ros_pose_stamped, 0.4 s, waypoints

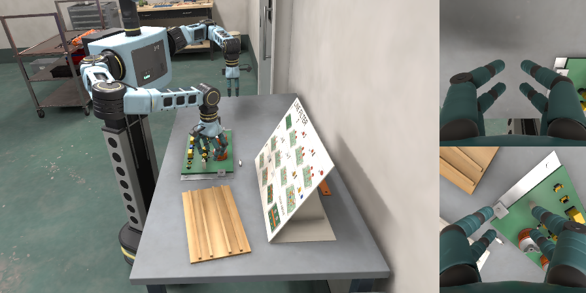R 459 -148 106, -1 -1 -100, -98 20 1, 49, tips 19 -33 131, 19 33 131, -19 33 131, -19 -33 131. L 322 317 139, 0 -1 -100, 46 -89 1, 20, tips 19 18 131, 19 -18 131, -19 -18 131, -19 18 131. Base. Camera 966 -953 713, -43 74 -53, 88 47 -6
right_pose: {position: {x: 0.4594, y: -0.1483, z: 0.1059}, orientation: {x: 0.633, y: -0.774, z: -0.001, w: 0.009}}
right_gripper: {position: 0.0493}
right_thumb: {thumb_x: 0.0187, thumb_y: -0.0328, thumb_z: 0.1313}
right_index: {index_x: 0.0186, index_y: 0.0326, index_z: 0.1307}
right_middle: {middle_x: -0.0186, middle_y: 0.0327, middle_z: 0.1312}
right_ring: {ring_x: -0.0186, ring_y: -0.0327, ring_z: 0.1309}
left_pose: {position: {x: 0.3225, y: 0.3170, z: 0.1386}, orientation: {x: 0.972, y: 0.237, z: 0.000, w: 0.004}}
left_gripper: {position: 0.0200}
left_thumb: {thumb_x: 0.0186, thumb_y: 0.0181, thumb_z: 0.1313}
left_index: {index_x: 0.0186, index_y: -0.0181, index_z: 0.1312}
left_middle: {middle_x: -0.0186, middle_y: -0.0179, middle_z: 0.1311}
left_ring: {ring_x: -0.0186, ring_y: 0.0181, ring_z: 0.1311}
base: {forward: 0.0000, left: 0.0000, turn_left: 0.000}

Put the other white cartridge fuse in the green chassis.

right_pose: {position: {x: 0.5337, y: -0.0476, z: 0.0728}, orientation: {x: 0.286, y: -0.958, z: 0.000, w: -0.002}}
right_gripper: {position: 0.0495}
right_thumb: {thumb_x: 0.0187, thumb_y: -0.0330, thumb_z: 0.1313}
right_index: {index_x: 0.0186, index_y: 0.0329, index_z: 0.1306}
right_middle: {middle_x: -0.0186, middle_y: 0.0328, middle_z: 0.1312}
right_ring: {ring_x: -0.0186, ring_y: -0.0329, ring_z: 0.1309}
left_pose: {position: {x: 0.3005, y: 0.4013, z: 0.1521}, orientation: {x: 0.971, y: 0.237, z: -0.001, w: -0.005}}
left_thumb: {thumb_x: 0.0186, thumb_y: 0.0180, thumb_z: 0.1313}
left_index: {index_x: 0.0186, index_y: -0.0179, index_z: 0.1311}
left_ring: {ring_x: -0.0186, ring_y: 0.0175, ring_z: 0.1311}
base: {forward: 0.0001, left: -0.0001, turn_left: 0.000}
